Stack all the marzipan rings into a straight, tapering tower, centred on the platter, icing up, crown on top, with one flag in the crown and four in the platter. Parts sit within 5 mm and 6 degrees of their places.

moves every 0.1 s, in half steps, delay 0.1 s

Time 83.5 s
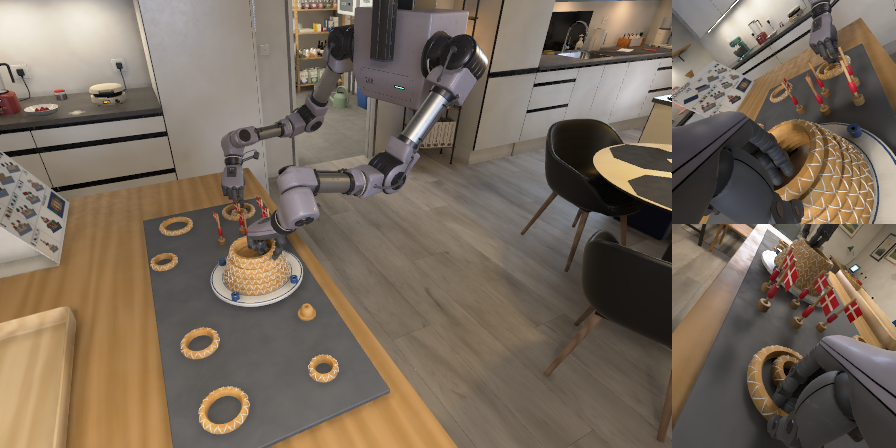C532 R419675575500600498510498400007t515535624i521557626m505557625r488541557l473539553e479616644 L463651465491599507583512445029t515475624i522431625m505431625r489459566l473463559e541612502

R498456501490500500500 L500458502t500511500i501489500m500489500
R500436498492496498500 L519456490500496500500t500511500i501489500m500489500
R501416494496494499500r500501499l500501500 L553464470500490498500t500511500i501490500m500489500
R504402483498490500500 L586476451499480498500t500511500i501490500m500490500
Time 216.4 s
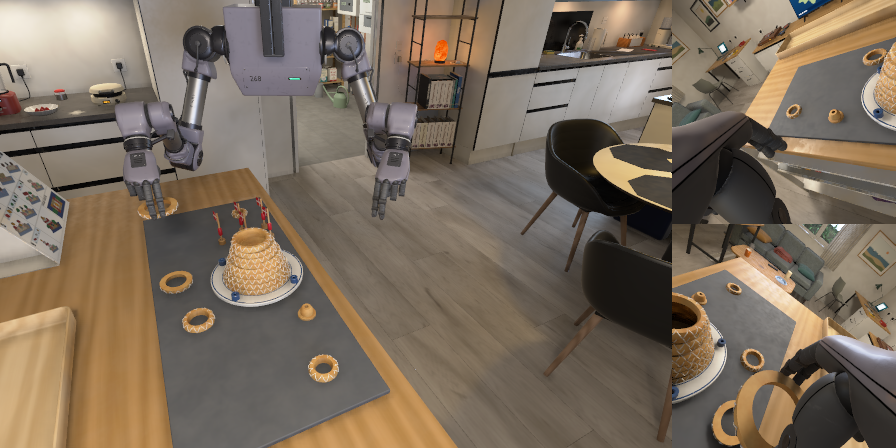C532 R382623481500600500534500406085t515498625i525598626m505598626r488543556l472540550e376624567 L528623480501600500535500594096t515512623i526397625m505394625r489460566l473462560e539622568

Ri501495501m499495500 B480462456
Ri501495501m499495500 B483469464
Ri501495501m499495500 B488477473
Ri501495501m499495501 B492484482
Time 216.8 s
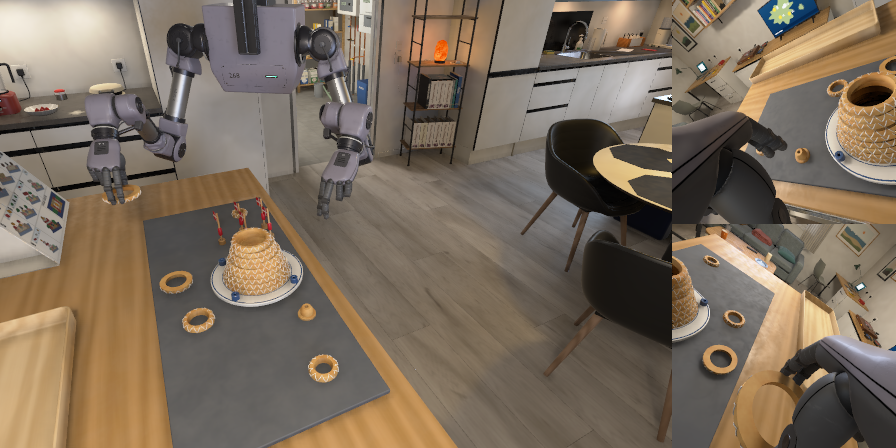C532 R356623498500600500523500403085t515498625i525598626m505598626r488543556l472540550e360624583 L500623481500600500545500589096t515512623i526397625m505394625r489460566l473462560e522622566

R500500498i501495501m499495501 B496492491
Ri501495501m499495500
Ri501494501m499495500
Rt500510501i501494501m499495500
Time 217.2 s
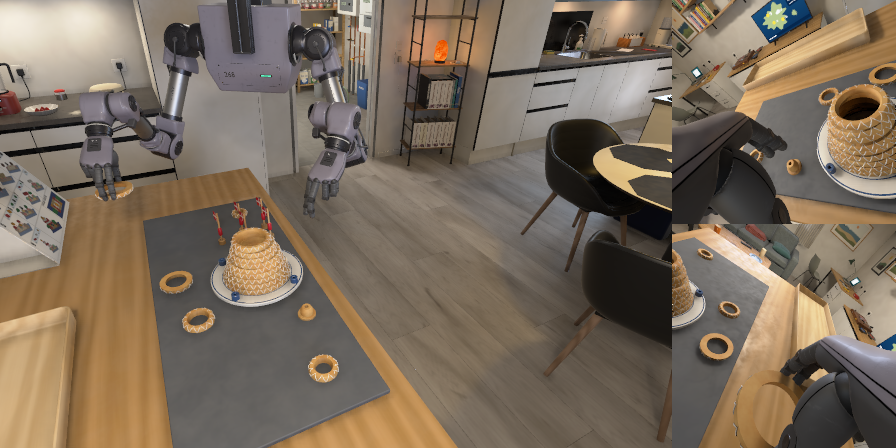C532 R353623500500600500521500402085t515498625i525598626m505598626r488543556l472540550e358624586 L497623481500600500546500589096t515512623i526397625m505394625r489460566l473462560e519621567

Ri501495501m499495500
Ri501495501m499495500
Ri501495501m499495500
Ri501495501m499495500
Ri501495501m499495500
Rt501510501i501495501m499495500
Ri501495501m499495500
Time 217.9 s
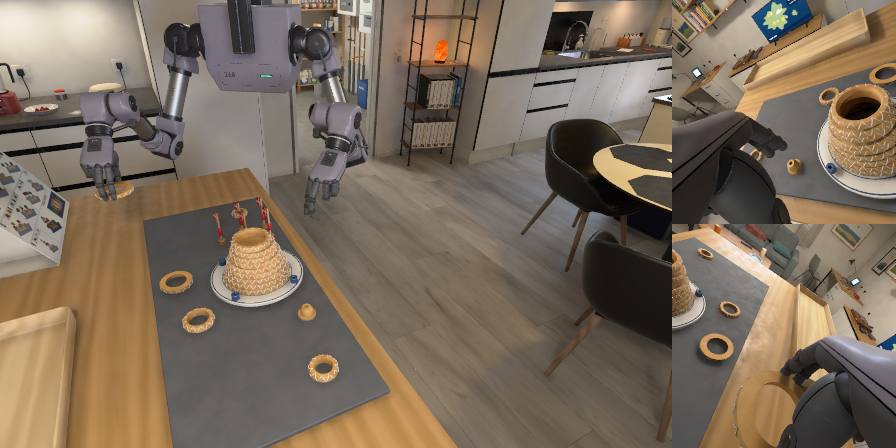C532 R353623500500600500521500402085t515498625i525598626m505598626r488543556l472540550e358624586 L497623481500600500546500589096t515512623i526397625m505394625r489460566l473462560e519621567

R505498497496498499500i501495501m499495500 L494500499501500502500
R521492489480494491500i501495501m499495500 L468496494503502511500
R537488482463488483500i501494501m499495501 L439492487509506521500
R542486481454486478500i501494501m499495501 L412490483515508532500
R542486481450484476500i501495501m499495500 L395486476518510544500
